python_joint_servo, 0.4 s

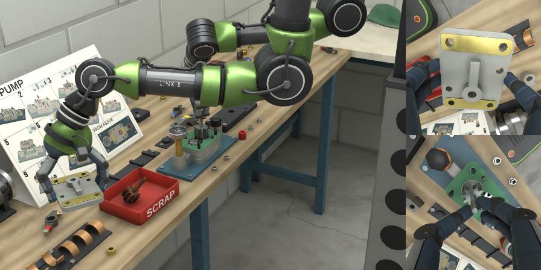R joints -39 5 85 -37 -83 -100, 449 -6 925, -4 1 -100, -77 63 4, 5, tips 0 -8 145, 12 11 145, -12 16 146. L joints 32 -1 98 -19 -61 -150, 437 478 966, 0 0 -100, 54 84 0, 79, tips 0 48 145, 12 -48 147, -12 -47 147. Torso joints 821. Base. Camera -284 1150 1578, 47 -75 -47, -86 -51 -3
right.servo_j([-0.672, 0.082, 1.482, -0.653, -1.446, -1.741])
right.gripper.move(0.005)
right.move_thumb(0.000, -0.008, 0.145)
right.move_index(0.012, 0.011, 0.145)
right.move_middle(-0.012, 0.016, 0.146)
left.servo_j([0.552, -0.025, 1.718, -0.332, -1.065, -2.621])
left.gripper.move(0.079)
left.move_thumb(0.000, 0.048, 0.145)
left.move_index(0.012, -0.048, 0.147)
left.move_middle(-0.012, -0.047, 0.147)
torso.move(0.821)
base.move(0.000, 0.000, 0.000)

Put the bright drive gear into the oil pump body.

right.servo_j([-0.672, 0.094, 1.419, -0.656, -1.415, -1.717])
right.gripper.move(0.000)
right.move_thumb(0.000, -0.002, 0.142)
right.move_index(0.012, 0.004, 0.143)
right.move_middle(-0.012, 0.017, 0.146)
left.servo_j([0.552, -0.026, 1.721, -0.331, -1.067, -2.621])
left.gripper.move(0.063)
left.move_thumb(0.000, 0.034, 0.145)
left.move_index(0.012, -0.037, 0.147)
left.move_middle(-0.012, -0.034, 0.147)
